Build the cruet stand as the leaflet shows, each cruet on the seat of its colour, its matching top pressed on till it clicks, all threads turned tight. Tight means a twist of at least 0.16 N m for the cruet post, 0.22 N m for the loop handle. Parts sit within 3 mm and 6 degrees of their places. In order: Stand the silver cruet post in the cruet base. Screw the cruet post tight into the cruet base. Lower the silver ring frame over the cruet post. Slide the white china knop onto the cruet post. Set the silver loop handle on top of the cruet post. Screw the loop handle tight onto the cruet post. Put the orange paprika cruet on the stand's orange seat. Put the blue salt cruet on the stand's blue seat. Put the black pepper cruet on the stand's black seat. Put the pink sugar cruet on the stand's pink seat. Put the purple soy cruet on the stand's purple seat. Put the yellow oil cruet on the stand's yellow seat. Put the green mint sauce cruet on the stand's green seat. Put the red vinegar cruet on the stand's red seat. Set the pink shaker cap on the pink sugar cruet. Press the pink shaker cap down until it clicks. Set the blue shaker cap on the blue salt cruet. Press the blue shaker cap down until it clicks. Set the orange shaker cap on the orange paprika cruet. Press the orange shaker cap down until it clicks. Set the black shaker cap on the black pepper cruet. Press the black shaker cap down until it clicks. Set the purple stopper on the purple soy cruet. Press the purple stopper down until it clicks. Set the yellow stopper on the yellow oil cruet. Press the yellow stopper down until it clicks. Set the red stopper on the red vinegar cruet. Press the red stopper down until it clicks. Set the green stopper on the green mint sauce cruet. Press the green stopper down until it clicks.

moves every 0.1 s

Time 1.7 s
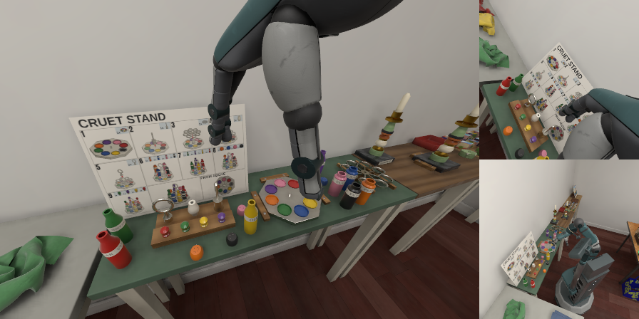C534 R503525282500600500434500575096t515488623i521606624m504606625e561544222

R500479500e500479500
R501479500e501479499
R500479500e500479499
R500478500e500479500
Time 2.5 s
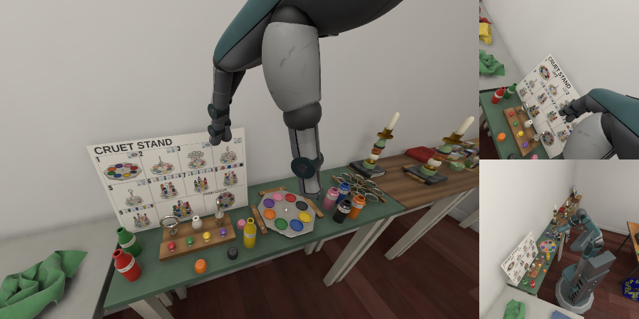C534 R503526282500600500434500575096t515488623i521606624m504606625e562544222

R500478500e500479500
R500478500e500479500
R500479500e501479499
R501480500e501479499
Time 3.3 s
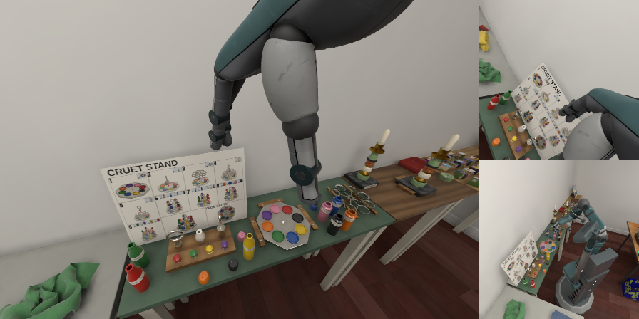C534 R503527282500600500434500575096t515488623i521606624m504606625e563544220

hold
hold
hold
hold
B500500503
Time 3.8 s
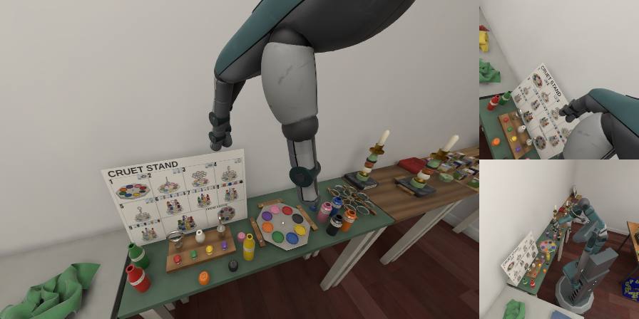C534 R503527282500600500434500575096t515488623i521606624m504606625e563544220

B500500512
B500500526
B500500542
B500500554
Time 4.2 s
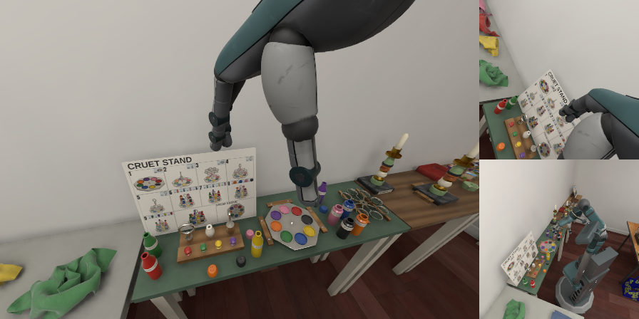C534 R503527282500600500434500575096t515488623i521606624m504606625e563544220

R499500499 B500500564
B500500570
B500500573
B500500574
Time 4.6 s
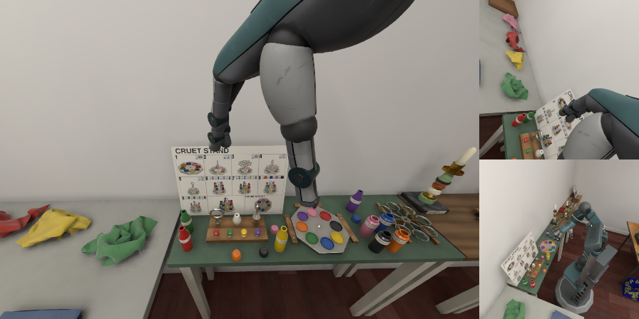C534 R503528282500600500434500575096t515488623i521606624m504606625e563544220

B500500572
B500500565
B500500556
B500500545
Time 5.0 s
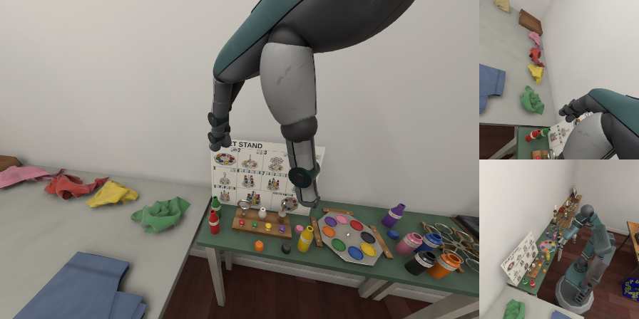C534 R503527282500600500434500575096t515488623i521606624m504606625e563544220

B500500532
R501499500 B500500517
B499500502
B496500486
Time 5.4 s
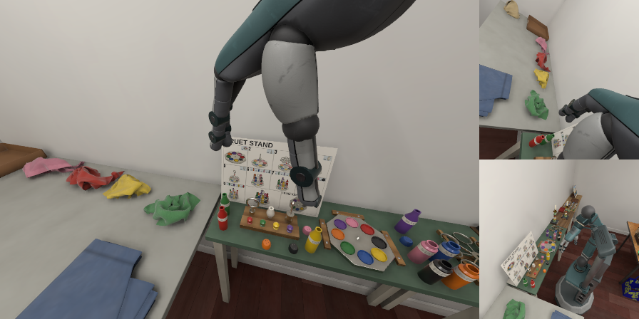C534 R503527282500600500434500575096t515488623i521606624m504606625e563544220

R500500500 B493500470
R500500500 B489500456
B485501445
B483501436
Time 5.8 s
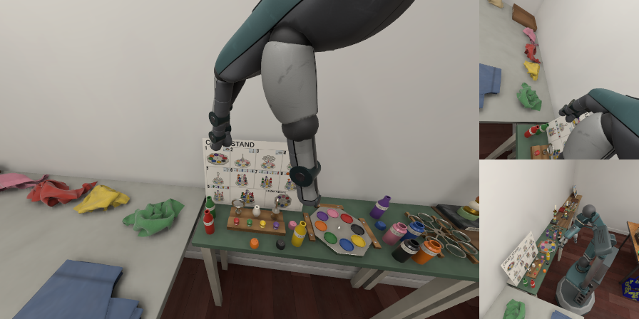C534 R503527282500600500434500575096t515488623i521606624m504606625e563544222

B482501430
R501500501 B481501427
B480501427
B481501430
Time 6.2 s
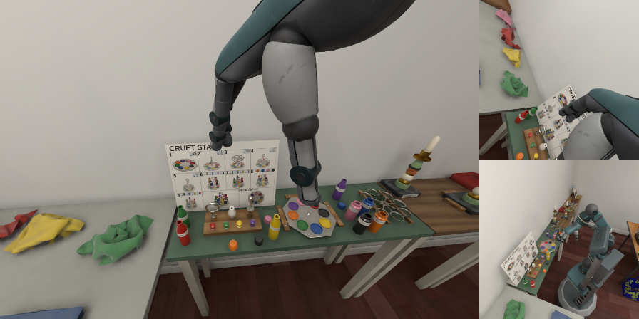C534 R503527282500600500434500575096t515488623i521606624m504606625e563544222

B483501437
B486501446
B489501459
B492500473
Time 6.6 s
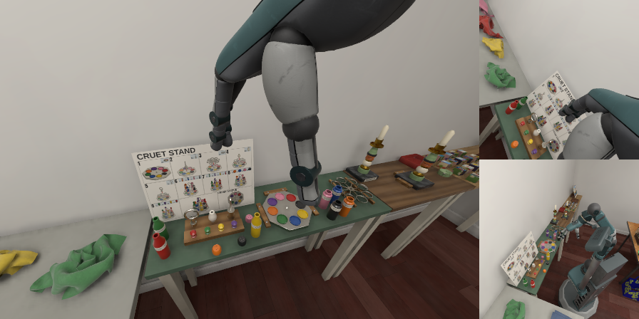C534 R503527282500600500434500575096t515488623i521606624m504606625e563544221

R500500500 B496500488
hold
hold
hold
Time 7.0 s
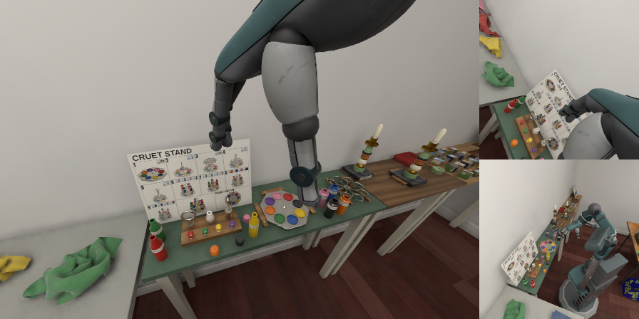C534 R503527282500600500434500575096t515488623i521606624m504606625e563544220

hold
hold
Ri501500500
Rm501500500
Ri502500500m502500500
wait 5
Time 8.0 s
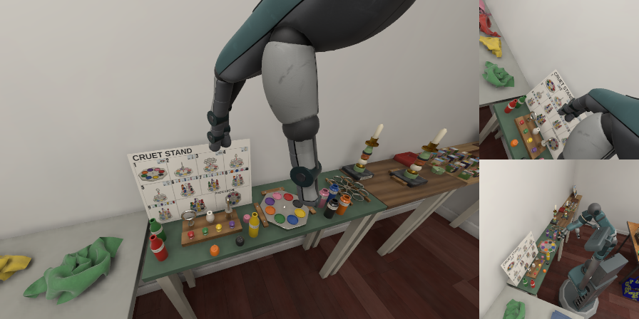C534 R503527282500600500434500575096t515488623i523606624m506606625e563544220

R500494504t500509501i501488501m500491500
R499489509501501500500t500511501i501485501m500488500
R496492519502501499500t500514501i500487500m500488500
R495500527503501498500t500512500i500489500m500488500
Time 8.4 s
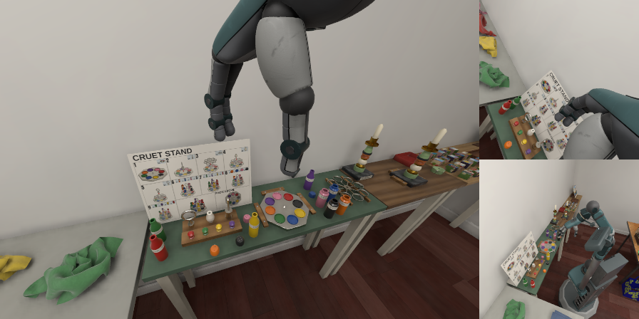C534 R502524288501600502435499576076t515501624i524590625m506594625e559543224

R493513535504500498500t500512500i500488500m500488500
R493524540505499497500t500512500i500488500m501488500
R493533539506497497500t500512500i500490500m501488500
R492539537506497497500t500510500i500495500m500493500
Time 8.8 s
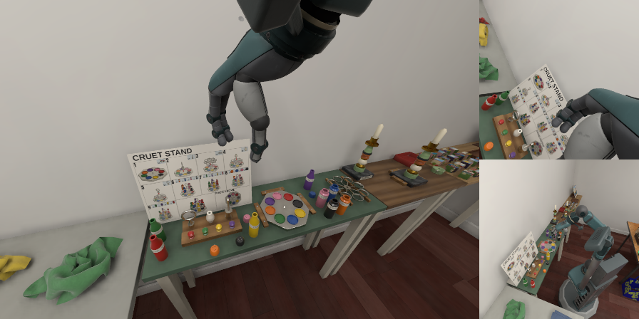C534 R499536304505599509433497574048t515515624i524577625m507579625e557543226

R493541534506497497500t500503500i500497500m500495500
R493543532506496497500t500502500m500496500
R493544531505496497500t500502500i500497500
R493544530505497497500t501513498i499492499m500493498
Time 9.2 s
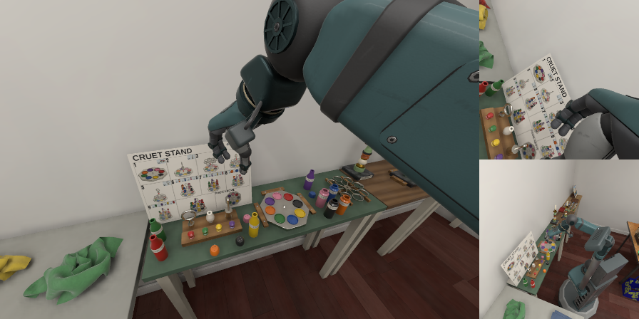C534 R496554318509598516429495570040t515519624i524574625m507574625e557543225

R493545531505497497500t500504499i500497499m500497499
R493545531505497497500t500498500i500502500m500501500
R493545531504497497500t499494501
R493545531504498498500
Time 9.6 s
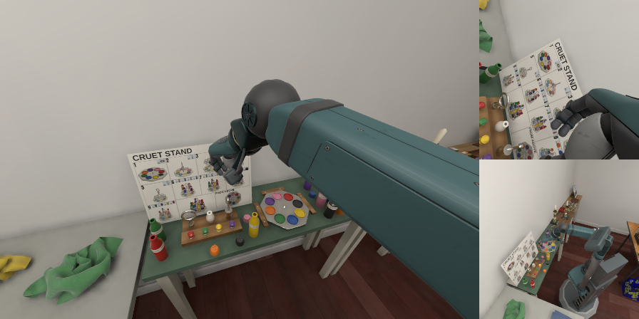C534 R493573332513597522426494567039t515520624i524574625m507574625e554542228

R493544530504498498500
R494544530503498498500
R494544531503498498500
R494544530503499498500
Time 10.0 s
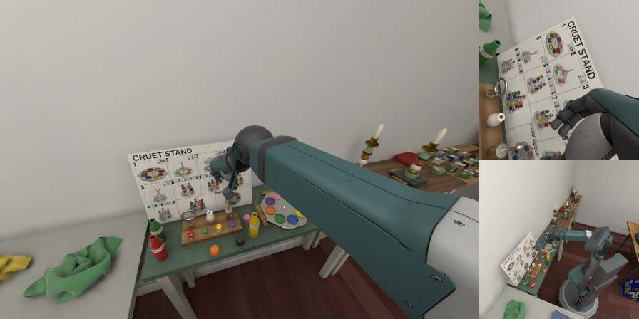C534 R490592345515595527424494565040t515519624i524574625m507574625e550542236

R495543526503499499500
R496540522502499499500
R497533514
R499524507501500500500
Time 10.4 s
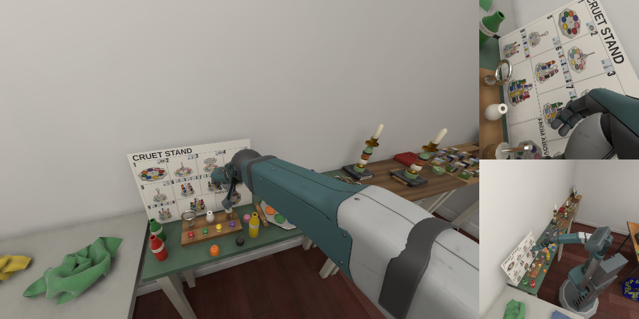C534 R488608353517594529424494564040t515519624i524574625m507574625e545543245

R500512502
hold
R500500500
hold
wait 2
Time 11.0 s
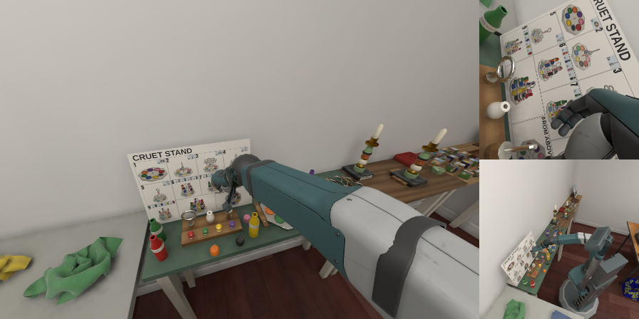C534 R488610353516594530424493564040t515519624i524574625m507574625e545543246

R500508499
R501516499
R501521499
R500523499
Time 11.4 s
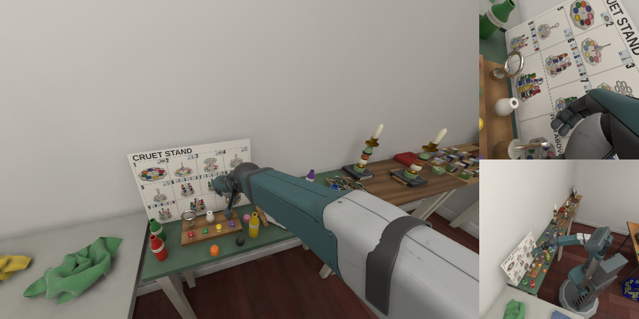C534 R489617353516594530424493564040t515519624i524574625m507574625e544544246

R500527500
R500530500
R500530500
R500529500
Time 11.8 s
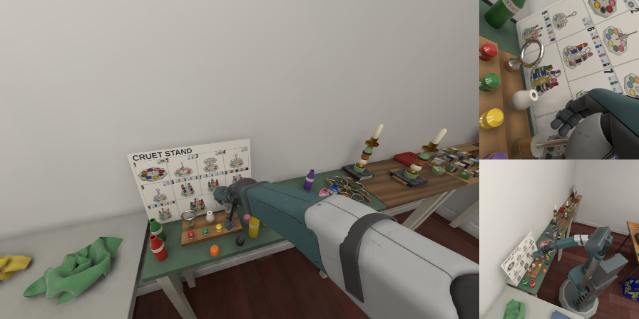C534 R489629353516594529424493564040t515519624i524574625m507574625e542544250

R500526500
R500520499
R500511499
R500504500
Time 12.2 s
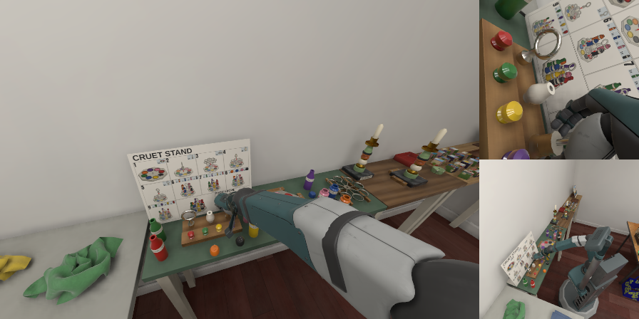C534 R489636353516594530424493564040t515519624i524574625m507574625e541545253

hold
hold
Rt500506500i500495500m500495500
hold
Rt500506500
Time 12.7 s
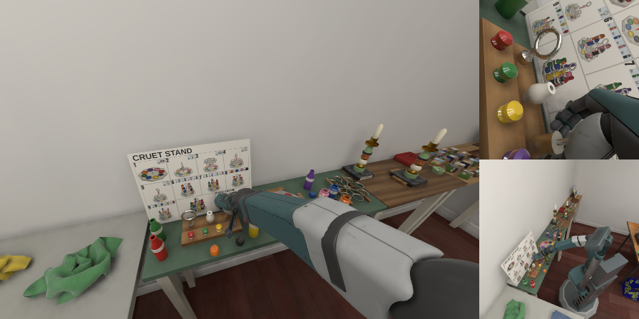C534 R489636353516594530424493564033t515523625i524571625m507571625e541545253

Rt500505500i500495500m500495500
Rt500504500
Rt500504500i500495500m500495500
Rt500499500i500495500m500501500
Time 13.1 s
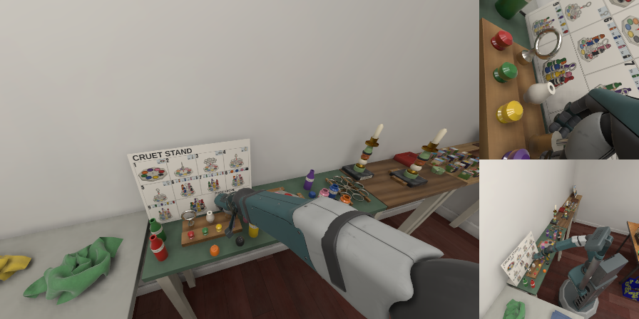C534 R489636353516594530424493564025t515527625i524566625m507567626e541545253

Rt500504499i500499500m500498499
Rt501512497i499496499m499495498
Rt502517496i499495498m499493498
R500498500t502515496
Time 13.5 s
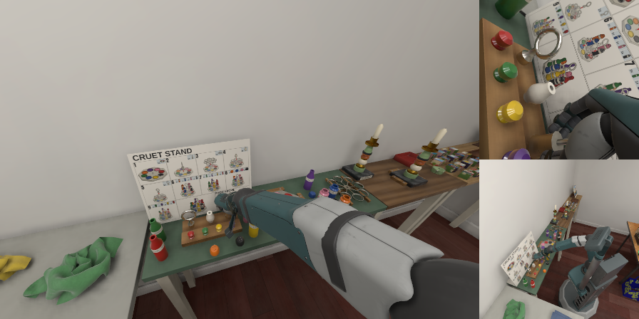C534 R489636353516594530424493564023t515528624i524565625m506567625e541545253

R500491500i499494498m500493498
R500483500t501514496i499493498
R503478500500501500500t500515496i499492498m500492497
R508476501t500517495i499491498m500491497
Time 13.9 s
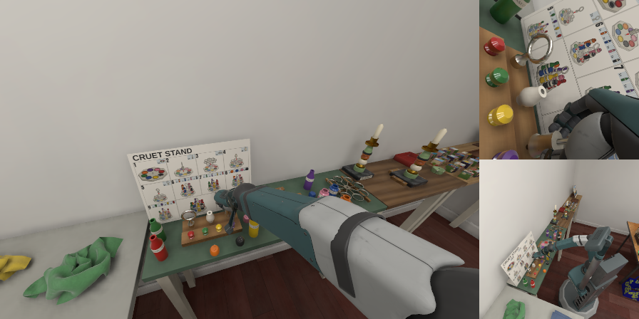C534 R489631353516594529424493564022t516529624i524565625m506567625e542545251

R519477503500504500500t501519494i499490497m500490496
R530479506500507500500
R541483508500509500500
R548487509500510500500
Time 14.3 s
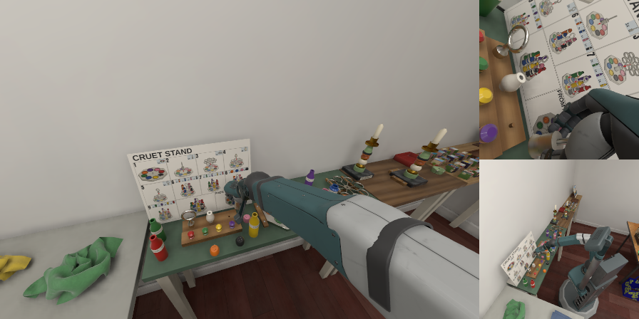C534 R501622355519594528430493571022t515529624i524564625m507566625e546543246

R551491509500511500500
R552495510500511500500
R553498510500511499500
R554501510500511499500
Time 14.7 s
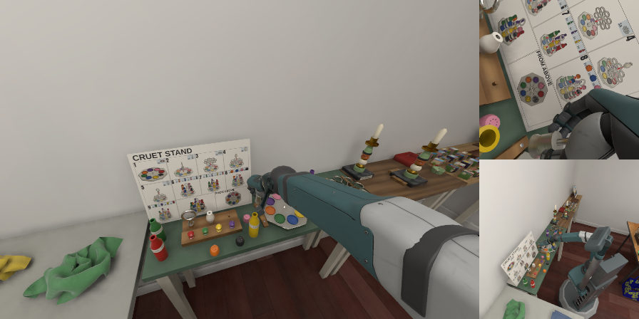C534 R522620359523594524442493581022t515529624i524564625m507566625e549543243

R553505510500512500500
R551509510500511500500
R545514508500509499500
R536517506500507499500
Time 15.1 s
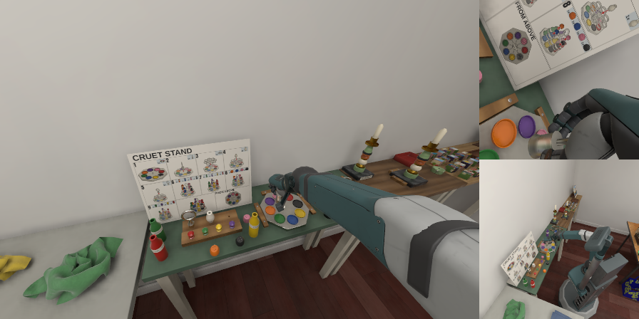C534 R542624362527594520455494589022t515529624i524564625m507566625e550543245

R523518504500505500500
R512517502
R505510500
hold
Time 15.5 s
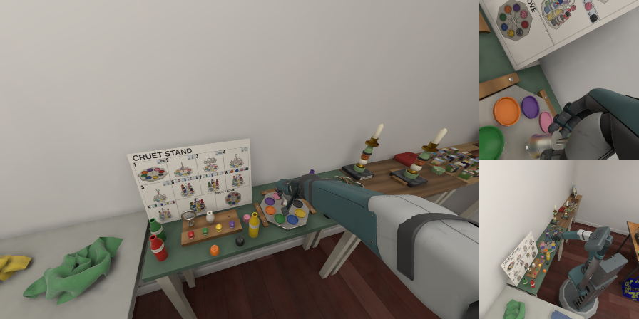C534 R548630363528594519460494591022t515529624i524564625m507566625e551544248

hold
hold
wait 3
R501499500501500500500
hold
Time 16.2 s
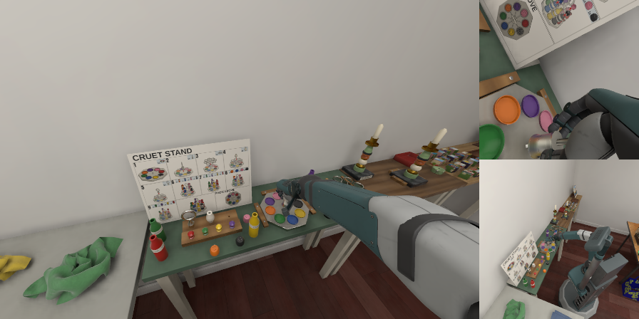C534 R548630363528594519460493591022t515529624i524564625m507566625e551544248

R500499500500500500500
hold
hold
R500502500
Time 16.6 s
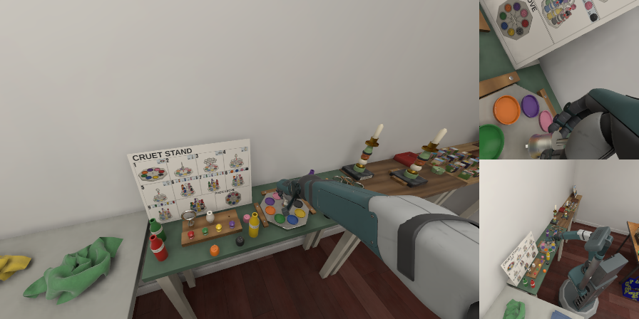C534 R548630363528594519460493591022t515529624i524564625m507566625e551544248

R499503501
R499502501
hold
hold
R500501500
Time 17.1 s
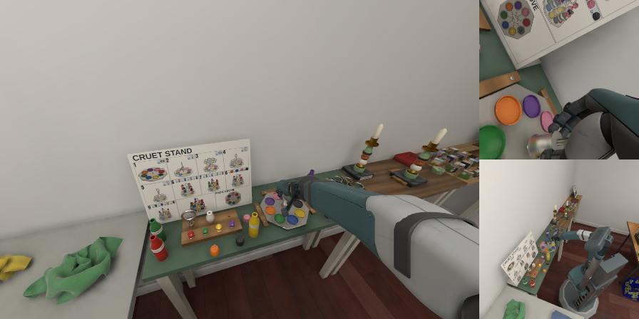C534 R548631364528594519460493591022t515529624i524564625m507566625e551544249

R500502500
R500502500
R500502500
R500503500
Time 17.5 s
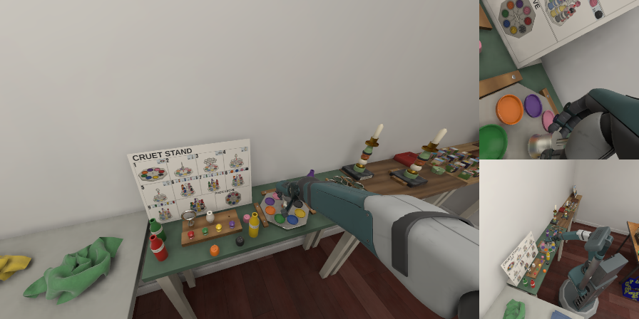C534 R548632364528594519460493591022t515529624i524564625m507566625e551544250

R500504500
hold
R500500500
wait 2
Rt500510498i499495499m500495499
Rt500499500i500499500m500499500
R500501500t500498500i500502500m500502500
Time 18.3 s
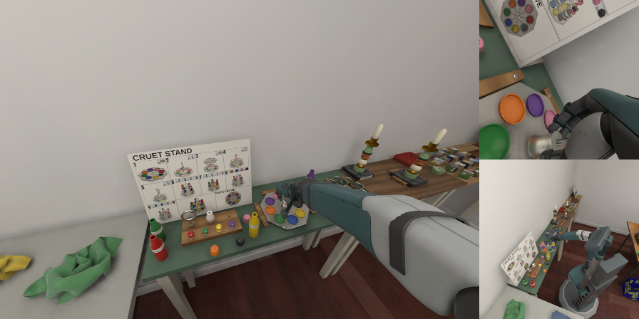C534 R548634364528594519460493591024t515527625i525565625m507567625e551544250

R500501500t500496500i500504500m500504500
hold
Rm500502500
Rm500499500
Ri500501500m500499500
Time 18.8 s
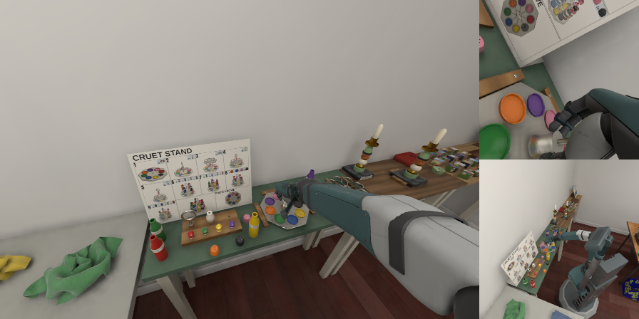C534 R548634364528594519460493591030t515524625i524569625m507570625e551544251

R501499500499504503500
R502499501496511509500i499501500
R502498502494516513500
R502498502494518514500
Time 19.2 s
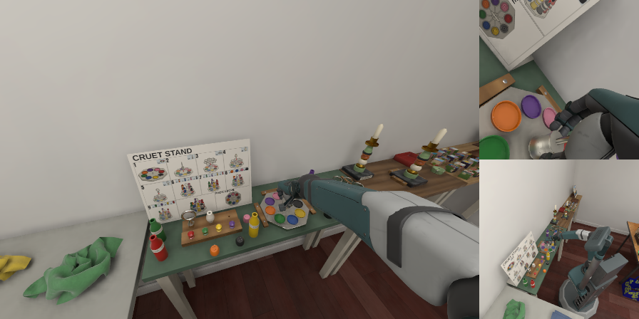C534 R548634364519598511473494596031t515524625i524570625m507569625e551544252

R503498502494518514500
R503499502494518514500
R508499505495516510500
R518500509498511505500
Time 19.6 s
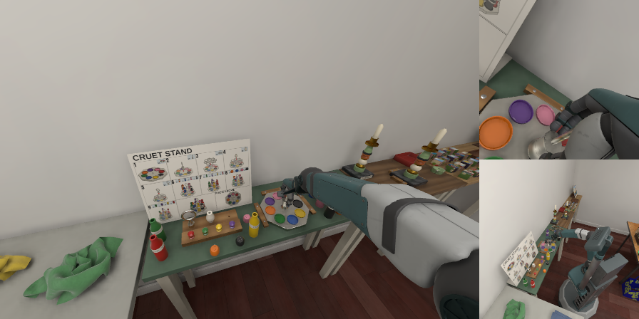C534 R550633365500600500501500600032t515523625i524570625m507569625e552545255

R513500510
R494499507500498500500
R479500503500495499500t500502499
R472500502501494500500t504505499
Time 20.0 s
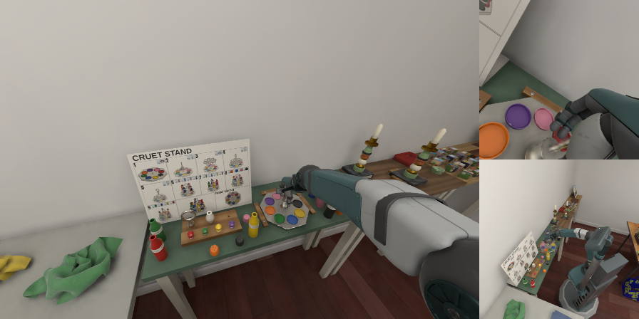C534 R547633367500600500499500600039t509515625i523570625m507569625e551546258

R475500495501495500500t508509499
R485500481500497500500t507512499
R502500477500500500500t502505500
R517499488500504500500t500500501
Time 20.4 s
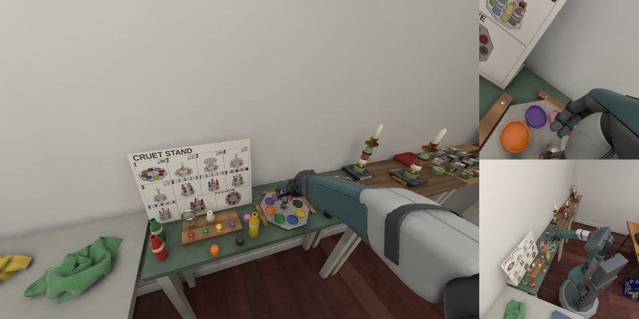C534 R544633361500600501497499600030t517526624i524570625m508573626e551544252

R528500498500506500500
R537501496499508500500t499498500m498494498
R530501501499506500500m498491498
R513501516i498490499m499496499
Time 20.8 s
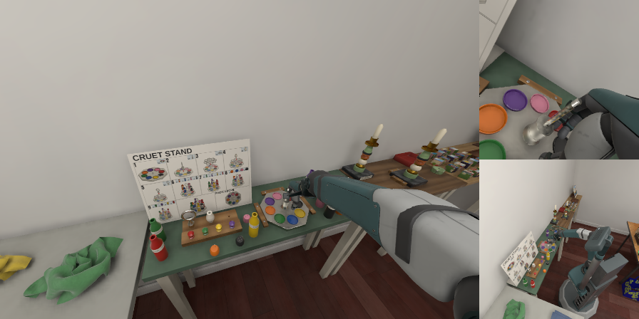C534 R554633362500600500505500600031t516524624i524572626m506569625e552544252

R495500523500498500500m500499500
R482500515500496500500i500499500m500501500
R475499505500494500500
R471500502501494500500
